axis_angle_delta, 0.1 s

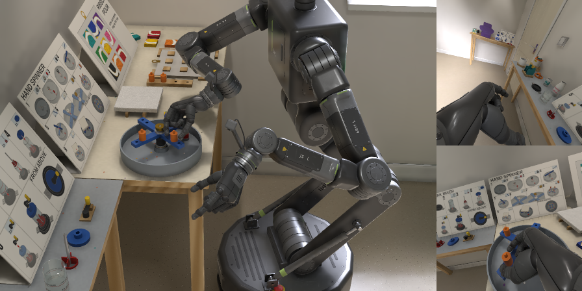R 419 105 109, 43 63 -65, 83 -56 0, 17, tips 15 24 124, 15 69 125, 6 43 74, -10 40 65, -22 39 58. L 411 498 164, 82 -10 -57, -12 -99 0, 60, tips 15 4 124, 15 -98 125, 6 -43 75, -10 -40 66, -21 -39 60. Base. Camera 570 1677 1162, -15 -81 -57, -98 18 0

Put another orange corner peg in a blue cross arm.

right position: 0.0 0.0 0.3; gripper: 1.8; thumb: 0.0 0.0 0.0; index: 0.0 0.0 0.0; middle: 0.0 0.0 0.0; ring: 0.0 0.0 0.0; little: 0.0 0.0 0.1
left position: 0.0 0.0 0.0; rotation: 0.79 -0.61 -0.02 0.1; gripper: 6.0; index: 0.0 0.0 0.0; middle: 0.0 0.0 0.0; ring: 0.0 0.0 0.0; little: 0.0 0.0 0.0
base: 0.0 0.0 0.0
